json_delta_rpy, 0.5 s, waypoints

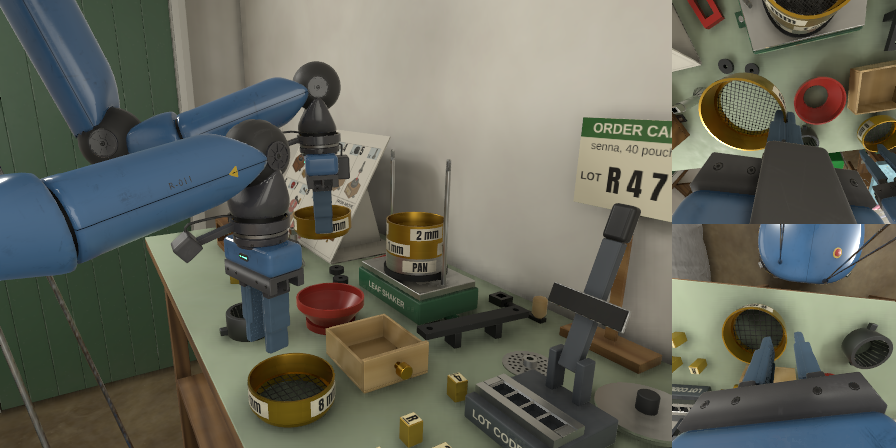R 317 -125 72, 0 0 -100, -27 96 0, 30. L 487 57 145, 4 1 -100, -38 -93 -2, 4. Base. Camera 147 -641 361, 45 85 -27, 88 -47 -2

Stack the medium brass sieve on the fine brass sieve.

{"right": {"position": {"x": 0.3, "y": 0.4, "z": 0.4}}, "left": {"position": {"x": 37.0, "y": -52.9, "z": 54.0}, "rotation": {"roll": 1.2, "pitch": -0.9, "yaw": -29.8}, "grip": 0.00}, "base": {"forward": 0.2, "left": -0.5, "turn_left": 0.0}}
